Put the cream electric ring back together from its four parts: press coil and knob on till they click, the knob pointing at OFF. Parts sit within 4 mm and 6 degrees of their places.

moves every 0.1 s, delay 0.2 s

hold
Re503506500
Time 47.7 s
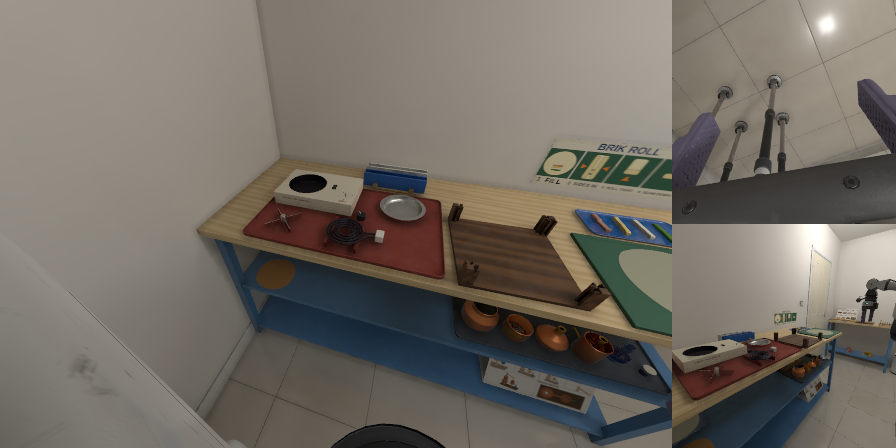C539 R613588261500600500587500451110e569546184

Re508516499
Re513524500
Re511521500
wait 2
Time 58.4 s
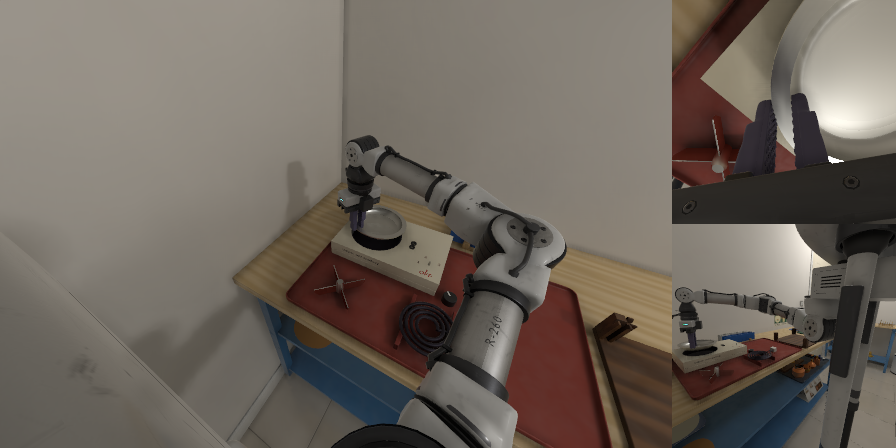C539 R515617385500600499586501550014e567564311

hold
hold
R501503495
R501508491e507500494
R501512489e508500493
R501514490e507504495
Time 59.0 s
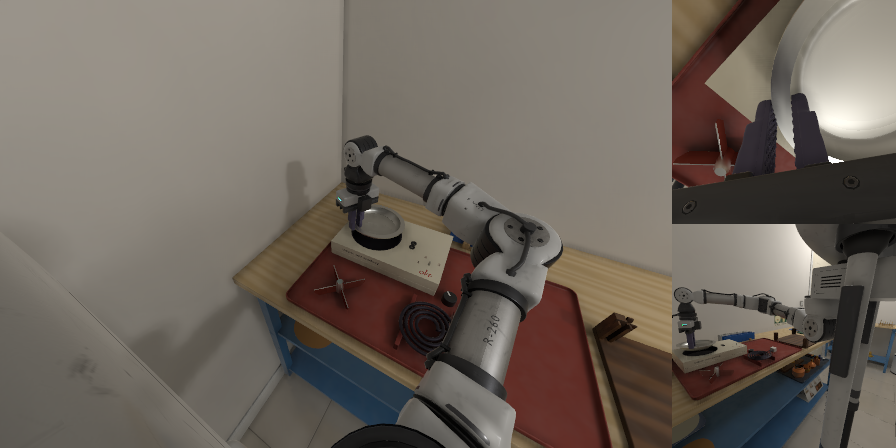C539 R515617386500600500586500550014e567564311

R500515494500500499500e505507497
R501515498e503508499
R501512500e501505500
R500510500e501505500
Re500501500
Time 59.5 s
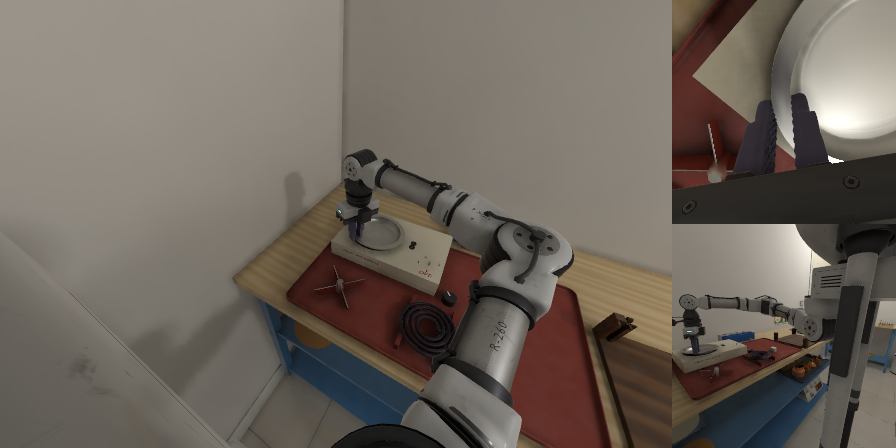C539 R515623382500600500586500550014e570566309

hold
R500500500500500501500
hold
hold
R500501500500500500510
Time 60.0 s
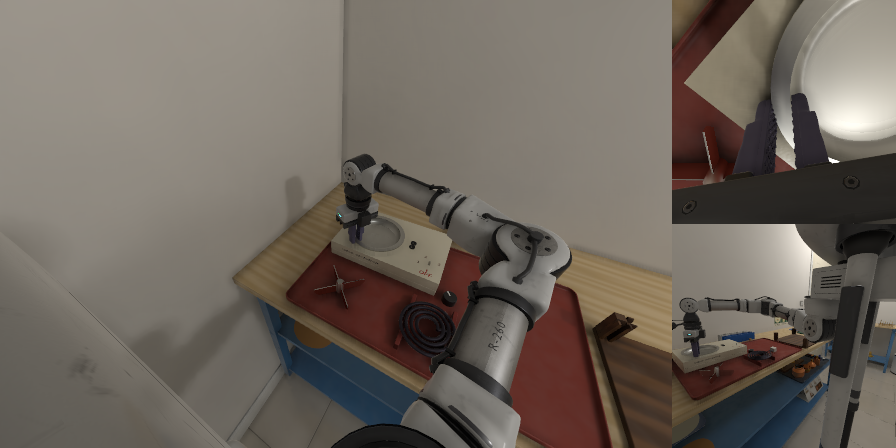C539 R515627382501600500586499550014e570567309

hold
hold
hold
hold
hold
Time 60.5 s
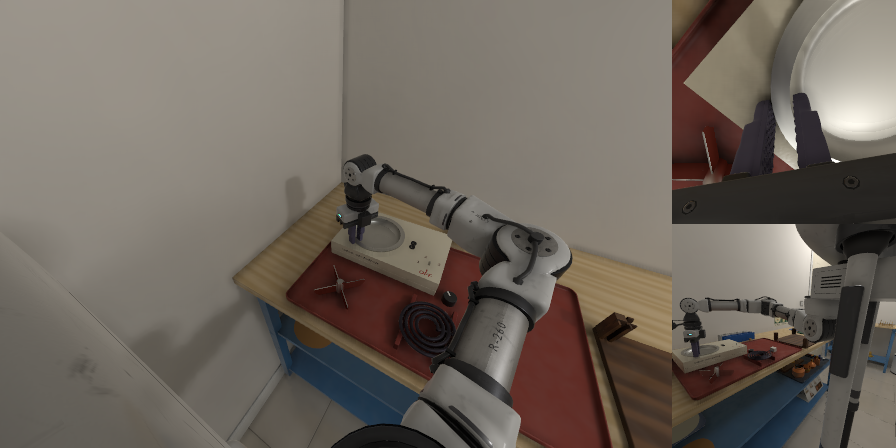C539 R515627382501600501586499550016e570567309

R499495499
R499487498
R496484488500495500517
R490489472499487500500
R484497457499480500500e515495484
R482503448500476500500e517497482
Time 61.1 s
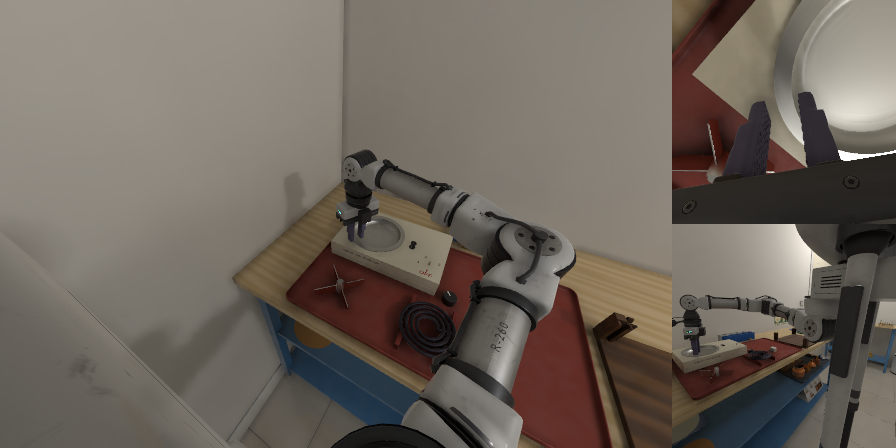C539 R515623380500600500585500552024e571566309

R482505447500476500500e516500483
R483506451499478500500e513502486
R486505461499482500500
R489504472499487500500
R493502483499492500500
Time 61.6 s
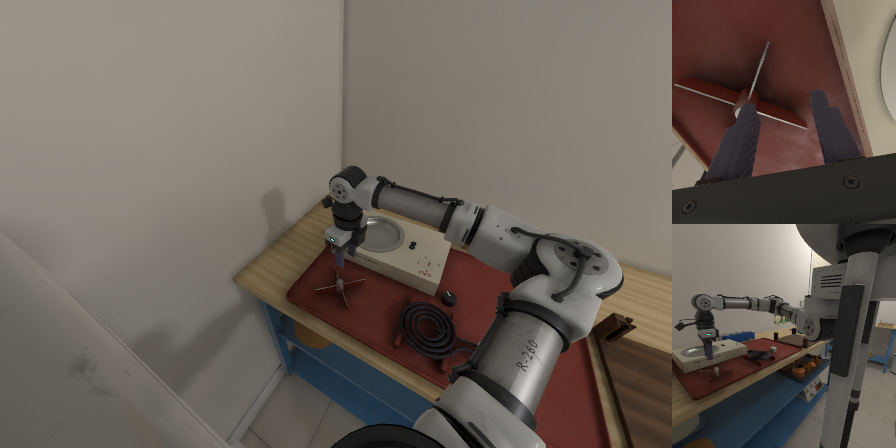C539 R507623357500600501561499580041e578565301

hold
R500500498
hold
R500500500
R499501500
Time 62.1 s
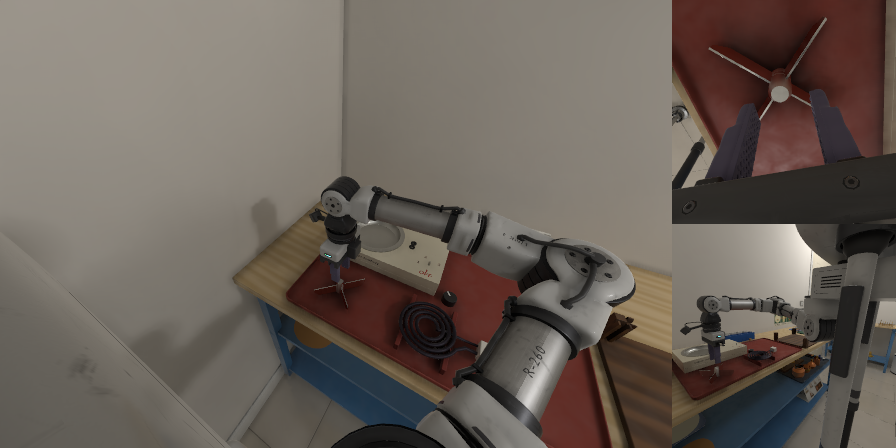C539 R504624348500600500550500587041e580566299

R499507499
R499514498
R499519498500499500500
R499520498
R499518499e502507500
R500515500e501504500
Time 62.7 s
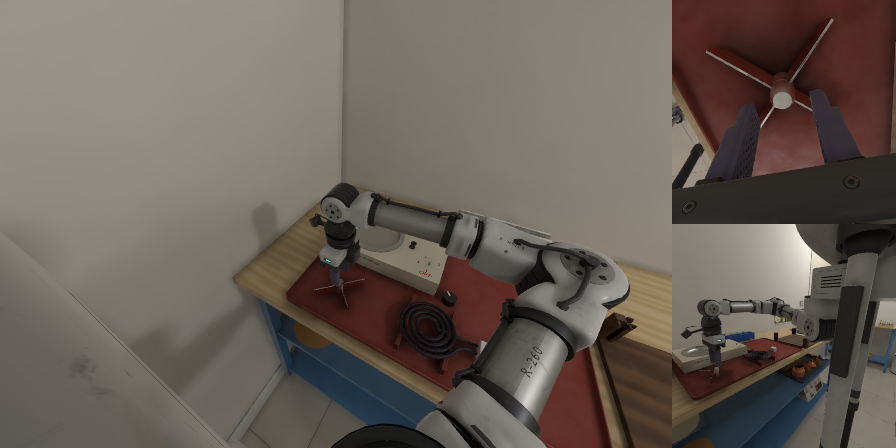C539 R503629348500600500549500587041e580568300

hold
R500503500
hold
R500500500500500500460
hold
hold
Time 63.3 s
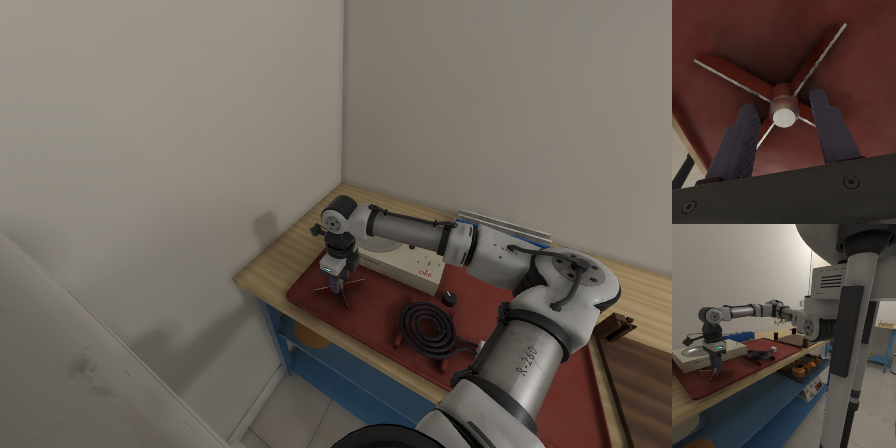C539 R503635347500600500549500587041e580571300

hold
hold
hold
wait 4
R500491500
R500480501
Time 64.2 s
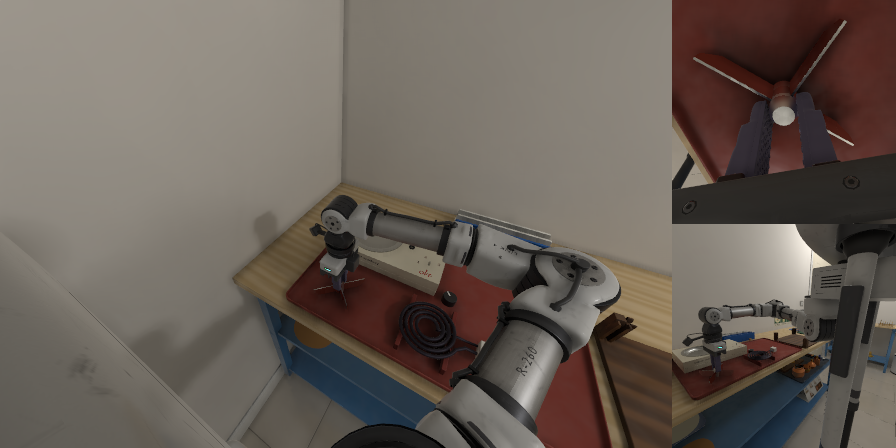C539 R503635347500600500549500587021e580571300

R504467506
R509460513e499482497
R518461527e498482498
R526468538e496487501
R532479547e495496505
